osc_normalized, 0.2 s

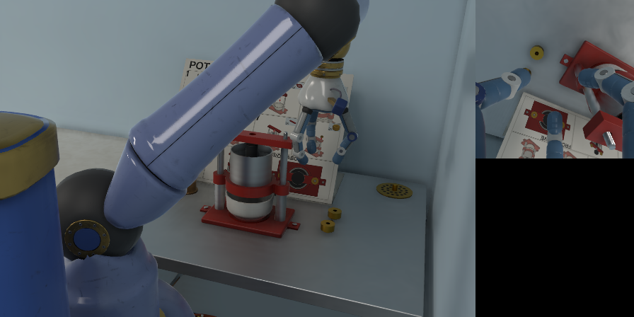R 470 -259 169, -1 1 -100, 23 97 0, 56, tips 0 -36 147, 31 18 146, -31 18 146. Base. Camera -443 -235 510, 92 13 -37, 15 -99 3

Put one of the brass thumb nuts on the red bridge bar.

[0.009, -0.106, -0.284, 0.002, -0.001, 0.189, 0.21, 0.000, 0.000, 0.000, 0.000, 0.000, 0.000, 0.000, 0.000, 0.000, 0.000, 0.000, 0.000]
